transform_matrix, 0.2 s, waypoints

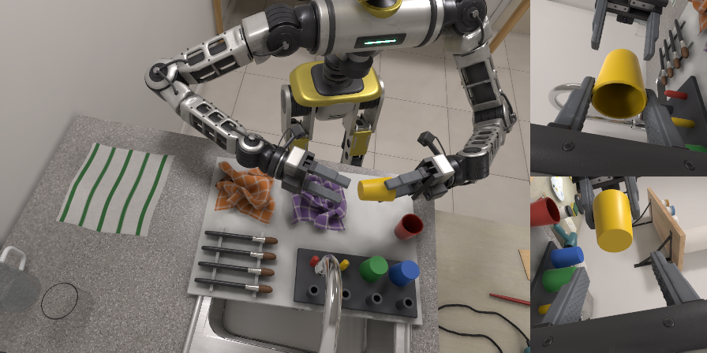R 430 -160 369, 58 82 0, 0 0 100, 67. L 446 -62 370, 16 -99 -2, 1 2 -100, 51. Base. Camera 702 -379 1011, -45 10 -89, 16 99 3
right matrix: -0.815 0.004 0.579 0.430 0.579 -0.001 0.815 -0.160 0.004 1.000 -0.002 0.369; gripper: 0.067
left matrix: -0.987 0.007 0.161 0.446 -0.160 0.017 -0.987 -0.062 -0.010 -1.000 -0.016 0.370; gripper: 0.051
base: 0.000 0.000 0.000

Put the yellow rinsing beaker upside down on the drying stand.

right matrix: -0.815 0.003 0.579 0.431 0.579 -0.001 0.815 -0.146 0.003 1.000 -0.001 0.369; gripper: 0.064
left matrix: -0.986 0.005 0.169 0.447 -0.169 0.000 -0.986 -0.062 -0.005 -1.000 0.001 0.371; gripper: 0.048
